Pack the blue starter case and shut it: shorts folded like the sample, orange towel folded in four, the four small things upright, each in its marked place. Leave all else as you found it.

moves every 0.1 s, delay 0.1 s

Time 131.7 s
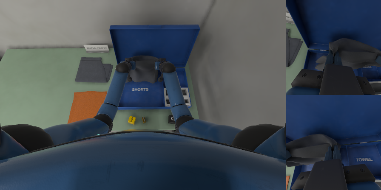C566 R530685398485566574599510511007e553644275 L482685398513567573599491491007e456643275 E500566

R500502481 L500502481
R500503481 L500502481
R500503482 L500503482
R500503482 L499504482
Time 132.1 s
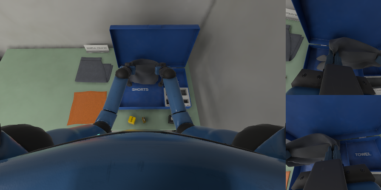C566 R530687390485566574599509511007e554646267 L482687390513567573599491491007e455646268 E500566

R501503482 L499503482
R501505481499500500500 L500504481
R500507481 L500507481499500500500
R500507482499500500500 L500508481
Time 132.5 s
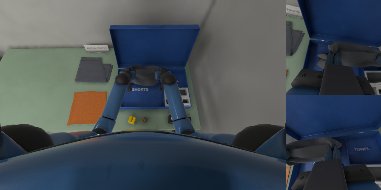C566 R530689382485567573599510511007e555647260 L482689381513567573599491491007e453647260 E500566

R501508482 L500507482499500500500
R501508482499500500500 L500508482
R500508481 L500508482499500500500
R500507481499500499500 L500508482
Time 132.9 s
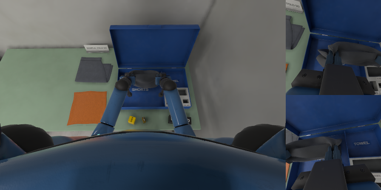C566 R530693374485568572599510511007e557648253 L483693373513568572599491491007e452648254 E500566

R500507483 L500508482499500500500
R500505490 L500504489
R501501497
hold
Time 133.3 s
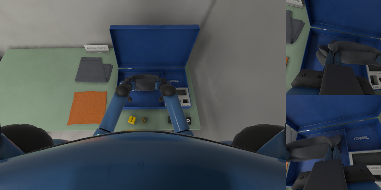C566 R530695368485568571599509511007e558648249 L483695368513569571599490491007e451648250 E500566

L499500500
hold
hold
hold
